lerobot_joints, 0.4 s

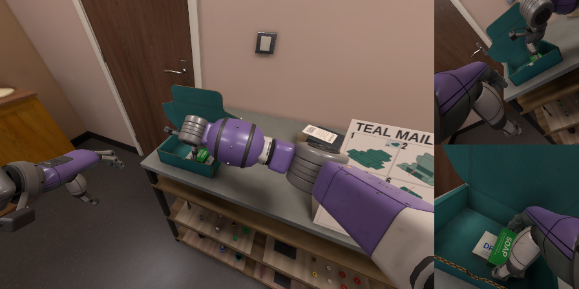R joints 90 21 -72 83 27 -87 96, 634 -68 880, 11 15 -98, 81 -59 0, 79, tips 16 1 124, 21 96 125, 4 96 125, -13 96 122. L joints 66 72 -42 131 56 -51 28, 478 184 984, 23 -13 -97, -83 49 -26, 79, tips 15 0 124, 21 -94 125, 4 -94 125, -12 -95 122. Torso joints 421. Base. Head -14 40. Camera 173 -21 1312, 74 -19 -64, -25 -97 0
{"right_j1.pos": 90.5, "right_j2.pos": 20.6, "right_j3.pos": -71.6, "right_j4.pos": 83.0, "right_j5.pos": 26.8, "right_j6.pos": -87.2, "right_j7.pos": 96.2, "right_grip.pos": 83, "right_thumb_x.pos": 15.7, "right_thumb_y.pos": 1.4, "right_thumb_z.pos": 124.0, "right_index_x.pos": 21.0, "right_index_y.pos": 95.6, "right_index_z.pos": 125.4, "right_middle_x.pos": 4.0, "right_middle_y.pos": 95.6, "right_middle_z.pos": 125.3, "right_ring_x.pos": -12.9, "right_ring_y.pos": 96.0, "right_ring_z.pos": 121.9, "left_j1.pos": 66.2, "left_j2.pos": 71.5, "left_j3.pos": -41.6, "left_j4.pos": 131.3, "left_j5.pos": 56.4, "left_j6.pos": -50.9, "left_j7.pos": 28.4, "left_grip.pos": 82, "left_thumb_x.pos": 14.7, "left_thumb_y.pos": 0.0, "left_thumb_z.pos": 124.4, "left_index_x.pos": 20.7, "left_index_y.pos": -93.8, "left_index_z.pos": 125.3, "left_middle_x.pos": 4.0, "left_middle_y.pos": -94.0, "left_middle_z.pos": 125.2, "left_ring_x.pos": -12.4, "left_ring_y.pos": -94.7, "left_ring_z.pos": 121.7, "t1.pos": 420.7, "forward.pos": 0.0, "left.pos": 0.0, "turn_left.pos": 0.0, "pan.pos": -14.3, "tilt.pos": 40.0}

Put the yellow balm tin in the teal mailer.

{"right_j1.pos": 90.6, "right_j2.pos": 20.6, "right_j3.pos": -71.5, "right_j4.pos": 83.1, "right_j5.pos": 26.9, "right_j6.pos": -87.3, "right_j7.pos": 96.2, "right_grip.pos": 100, "right_thumb_x.pos": 15.7, "right_thumb_y.pos": -8.9, "right_thumb_z.pos": 123.9, "right_index_x.pos": 21.0, "right_index_y.pos": 103.2, "right_index_z.pos": 125.4, "right_middle_x.pos": 3.9, "right_middle_y.pos": 102.2, "right_middle_z.pos": 125.4, "right_ring_x.pos": -12.9, "right_ring_y.pos": 104.0, "right_ring_z.pos": 121.9, "left_j1.pos": 66.2, "left_j2.pos": 71.5, "left_j3.pos": -41.6, "left_j4.pos": 131.3, "left_j5.pos": 56.4, "left_j6.pos": -50.9, "left_j7.pos": 28.4, "left_grip.pos": 82, "left_thumb_x.pos": 14.8, "left_thumb_y.pos": -0.1, "left_thumb_z.pos": 124.4, "left_index_x.pos": 20.6, "left_index_y.pos": -93.2, "left_index_z.pos": 125.2, "left_middle_x.pos": 4.0, "left_middle_y.pos": -94.2, "left_middle_z.pos": 125.2, "left_ring_x.pos": -12.3, "left_ring_y.pos": -94.8, "left_ring_z.pos": 121.7, "t1.pos": 420.7, "forward.pos": 0.0, "left.pos": -0.1, "turn_left.pos": 0.0, "pan.pos": -14.3, "tilt.pos": 40.0}
